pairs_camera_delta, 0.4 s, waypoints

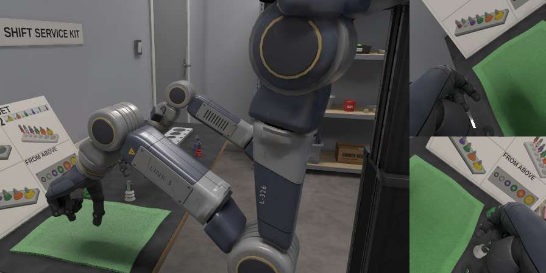R -179 94 865, -2 98 20, -98 -6 17, 25, tips 15 19 124, 15 75 126, 6 43 74, -10 40 66, -22 39 59. L -237 158 649, 3 92 39, 96 8 -27, 25, tips 15 -19 125, 15 -75 125, 6 -43 74, -10 -40 66, -21 -39 59. Base. Camera 448, 1 -96 -28

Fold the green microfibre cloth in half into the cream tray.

R: position x=-52 y=+76 z=+8 rotation rx=+0.4 ry=-2.9 rz=-1.1 grip=+1 thumb thumb_x=+0 thumb_y=-1 thumb_z=+0 index index_x=+0 index_y=+0 index_z=+0 ring ring_x=+0 ring_y=+0 ring_z=+0 little little_x=+1 little_y=+0 little_z=-1 | L: position x=-39 y=+64 z=+47 rotation rx=+3.2 ry=-0.3 rz=-0.3 grip=-1 thumb thumb_x=+0 thumb_y=+1 thumb_z=+0 index index_x=+0 index_y=+0 index_z=+0 middle middle_x=+0 middle_y=+0 middle_z=-1 ring ring_x=+0 ring_y=+0 ring_z=+0 little little_x=+0 little_y=+0 little_z=+0 | base forward=+0 left=+0 turn_left=+0.0
